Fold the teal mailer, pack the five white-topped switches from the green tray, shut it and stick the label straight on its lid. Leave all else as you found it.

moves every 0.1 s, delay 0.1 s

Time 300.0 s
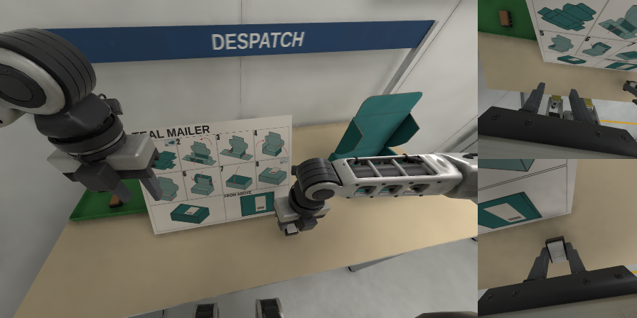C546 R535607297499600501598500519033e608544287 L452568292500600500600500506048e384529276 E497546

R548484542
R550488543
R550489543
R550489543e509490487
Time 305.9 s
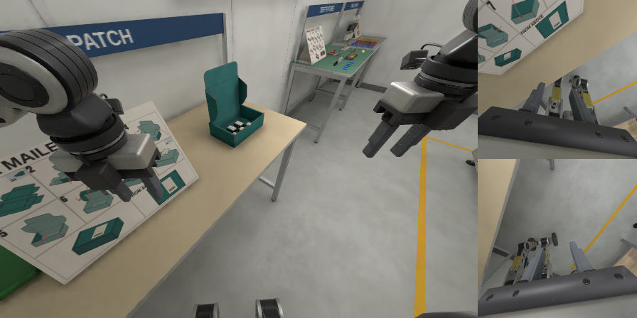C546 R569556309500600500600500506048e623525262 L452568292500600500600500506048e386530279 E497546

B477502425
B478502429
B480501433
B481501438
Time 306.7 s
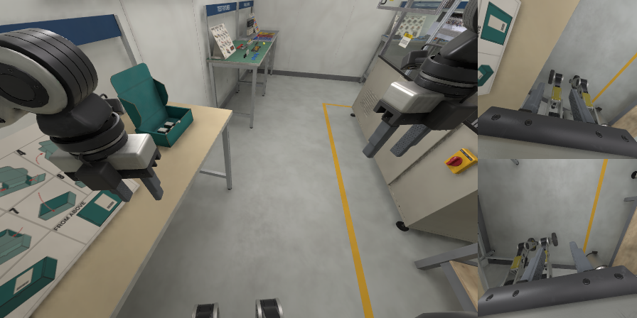C546 R569556309500600500600500506048e623525264 L452568292500600500600500506048e385530278 E497546

B491500471
L499500499 B493500479
B496500486
R499500501
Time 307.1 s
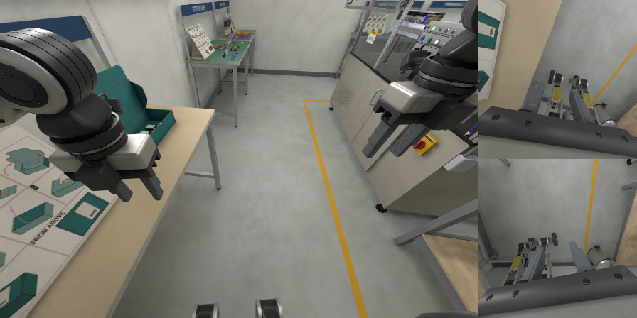C546 R569556309500600500600500506048e622525267 L452568292500600500600500506048e384530276 E497546

B504500499
B513500501
B524500500
B534500500
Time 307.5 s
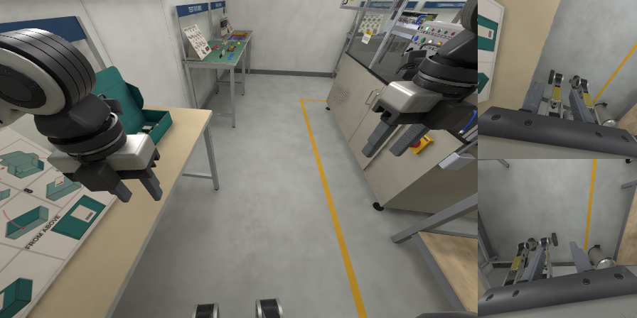C545 R569555310500600500600500506048e622525269 L452568292500600500600500506048e384530278 E497546

B543500499
B550500499
B556500499
B560500500
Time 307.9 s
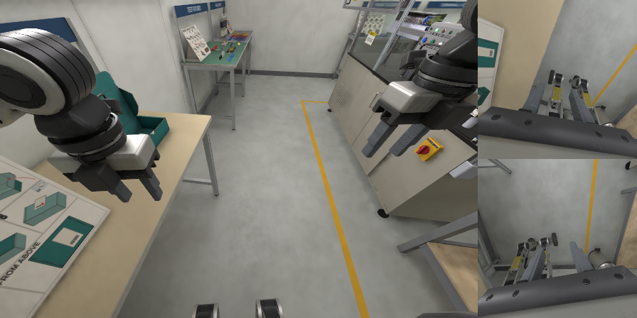C546 R569556309500600500600500506048e621525271 L452568292500600500600500506048e383530279 E497546

B564500500
B566500500
B566500499
B564500499
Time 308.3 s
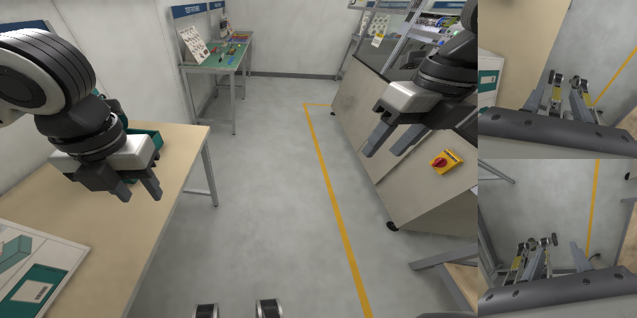C546 R569556309500600500600500506048e621525271 L452568292500600500600500506048e383530280 E497546

B560500500
B556500500
B550500500
B543500500
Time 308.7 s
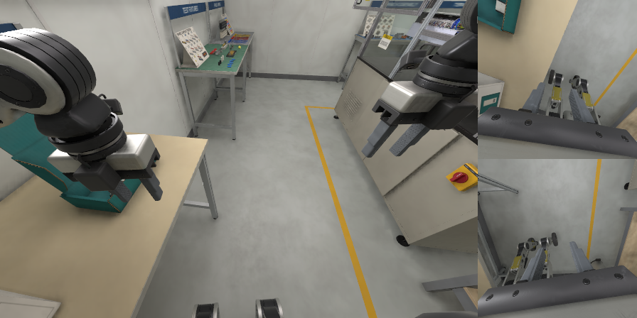C546 R569556309500600500600500506048e622525270 L452568292500600500600500506048e383530278 E497546

B534500500
B525500499
B515500499
B505500501
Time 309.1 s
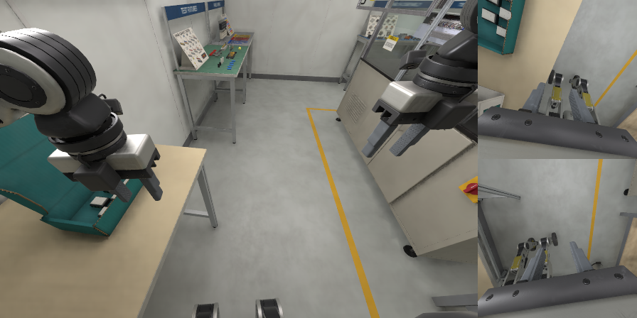C546 R569556309500600500600500506048e622525267 L452568292500600500600500506048e384529276 E497546

B501500506
B501500513
B503500521
B505500530
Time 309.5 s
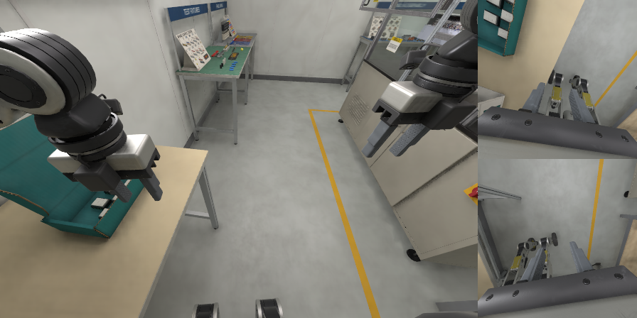C546 R569556309500600500600500506048e621525269 L452568292500600500600500506048e383530275 E497546

R499500501 B507500539
R499500501500499500500 L499500500 B508500546
B508500553
B509501559
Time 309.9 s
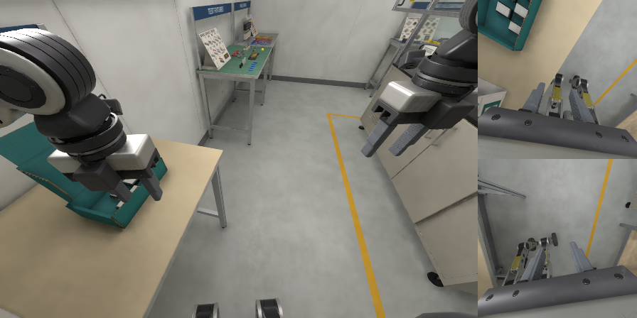C546 R568556310500600500600500507048e620525271 L452568292500600500600500506048e382530273 E497546

B510501564
B511501569
B511501573
R499500500 B511501576
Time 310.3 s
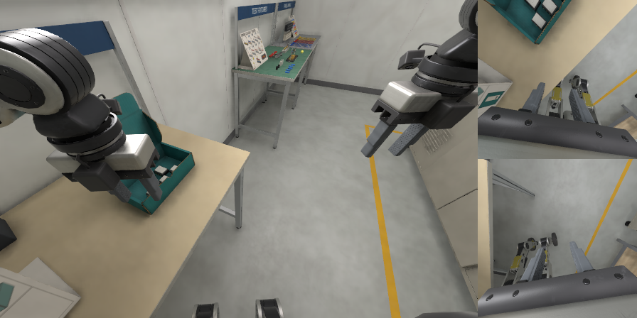C546 R568556310500600500600500507048e620525272 L452568292500600500600500506048e382530273 E497546

L499500499 B512500579
B512500580
B512501580
B512501579
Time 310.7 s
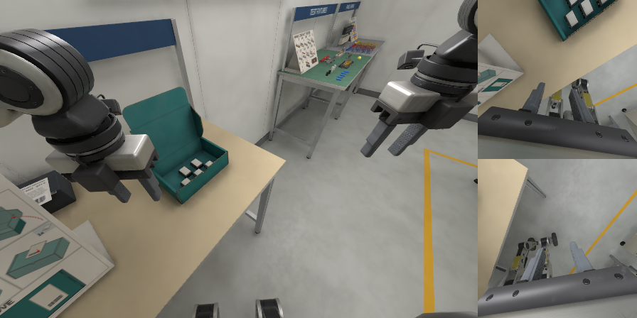C546 R568556310500600500600500507048e620525272 L452568291500600500600500506048e381530272 E497546

B512501578
B511501575
B511501572
L500500500 B510501567
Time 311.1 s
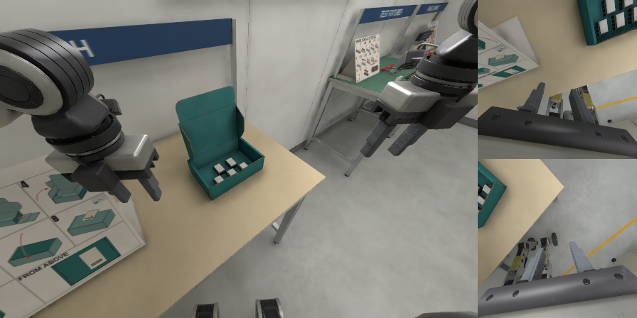C546 R568556310500600500600500507048e620525272 L452568291500600500600500506048e382530273 E497546

B509501562
B508500556
B508500549
R501500500 L501500500 B507500542
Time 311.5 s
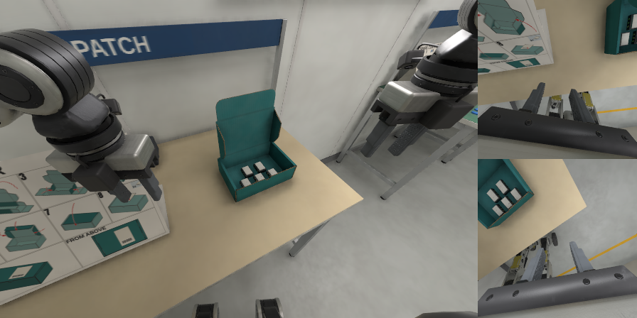C546 R568556310500600500600500507048e621525270 L452568292500600500600500506048e383530274 E497546

R501500500 B505500535
B504500527
B503500518
R501500499 L501500501 B501500509
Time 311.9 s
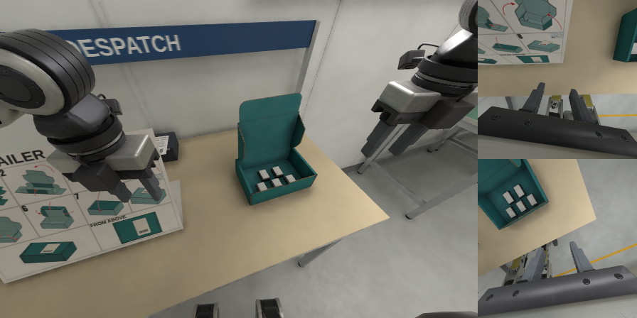C546 R568556310500600500600500507048e621525268 L452568292500600500600500506048e383530275 E497546

hold
hold
hold
hold
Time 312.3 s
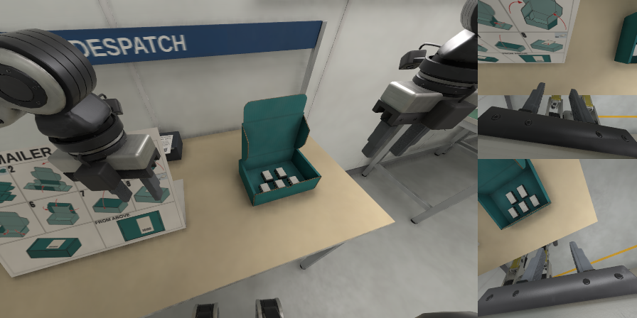C546 R569556309500600500600500507048e622525267 L452568292500600500600500506048e384530276 E497546

hold
hold
R487498516503483498512 L522512515499508498540
R474495531506467496500 L543523530499517495540
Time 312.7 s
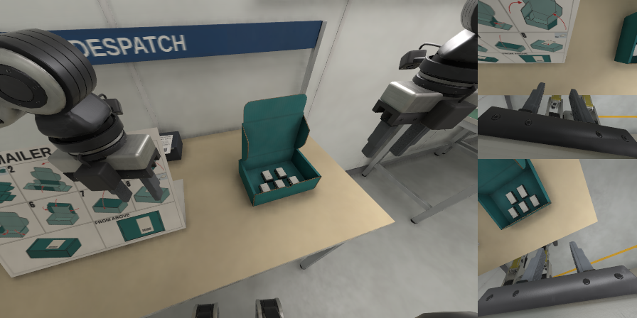C545 R566555312501600502598498517060e620525271 L456570295501600500600499501059e387531280 E497546

R470495538507462495500 L550528537498519495540
R470494536507462495500 L551527535499519495500
R470494535508461495500 L552527534500520494500
R469494536508461496500e476494526 L551527535499520494500
